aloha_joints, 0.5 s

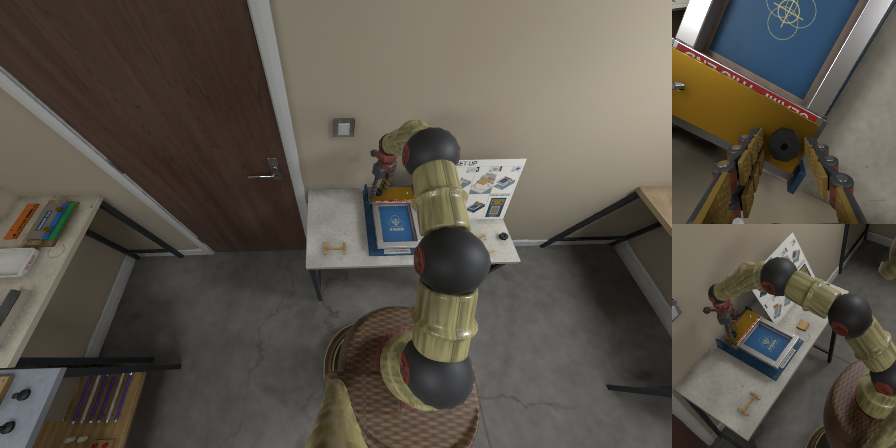R joints -2 47 28 60 0 44 147, 749 23 977, 1 -1 -100, -58 82 -1, 47. Torso joints 421. Base. Camera 48 195 1895, 48 2 -88, 5 -100 0
[-0.033, 0.812, 0.497, 1.052, -0.007, 0.767, 2.565, 0.36, 0.421, 0.000, 0.000, 0.000]

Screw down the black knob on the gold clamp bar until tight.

[-0.028, 0.807, 0.499, 1.059, 0.012, 0.757, 1.479, 0.36, 0.421, 0.000, 0.000, 0.000]
